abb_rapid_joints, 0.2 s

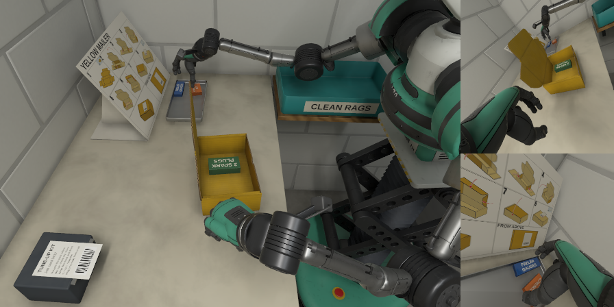R joints 54 22 -17 65 -5 -74 51, 700 -383 83, 15 -7 -99, 69 -70 15, 77, tips 15 1 124, 24 93 125, 6 92 125, -10 40 66, -21 39 60. L joints 26 31 14 104 68 -98 -42, 493 307 142, 8 -12 -99, -61 78 -14, 32, tips 15 -23 125, 24 -70 126, 6 -70 125, -10 -40 66, -21 -39 60. Torso joints 228. Base. Camera 493 626 670, 2 -72 -69, -100 -4 2
T_ROB_R: MoveAbsJ [53.6,21.6,-16.6,65.2,-5.3,-74.0,51.5], vmax, fine, tool0;
T_ROB_R: g_MoveTo 77.2;
T_ROB_R: Set_thumb [14.7,0.5,124.2];
T_ROB_R: Set_index [23.8,92.9,125.4];
T_ROB_R: Set_middle [6.3,92.4,125.4];
T_ROB_R: Set_ring [-9.7,40.2,66.3];
T_ROB_R: Set_little [-21.4,38.9,60.0];
T_ROB_L: MoveAbsJ [26.2,31.3,14.5,104.3,68.0,-97.9,-42.1], vmax, fine, tool0;
T_ROB_L: g_MoveTo 32.0;
T_ROB_L: Set_thumb [14.9,-22.8,124.6];
T_ROB_L: Set_index [23.8,-69.7,125.7];
T_ROB_L: Set_middle [6.2,-70.0,125.3];
T_ROB_L: Set_ring [-9.6,-40.4,65.9];
T_ROB_L: Set_little [-21.4,-39.4,59.7];
Set_torso [228.3];
Set_base [0.0,0.0,0.0];

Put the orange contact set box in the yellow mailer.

T_ROB_R: MoveAbsJ [58.5,19.0,-16.1,58.3,-10.2,-82.1,58.9], vmax, fine, tool0;
T_ROB_R: Set_thumb [14.9,0.9,124.2];
T_ROB_R: Set_index [23.8,93.1,125.4];
T_ROB_R: Set_middle [6.3,91.8,125.4];
T_ROB_R: Set_ring [-9.8,40.1,66.6];
T_ROB_R: Set_little [-21.2,39.3,59.7];
T_ROB_L: g_MoveTo 31.7;
T_ROB_L: Set_thumb [15.0,-22.7,124.6];
T_ROB_L: Set_index [23.4,-70.4,125.6];
T_ROB_L: Set_middle [6.2,-70.1,125.2];
T_ROB_L: Set_ring [-9.7,-40.5,65.5];
T_ROB_L: Set_little [-21.3,-39.4,59.0];
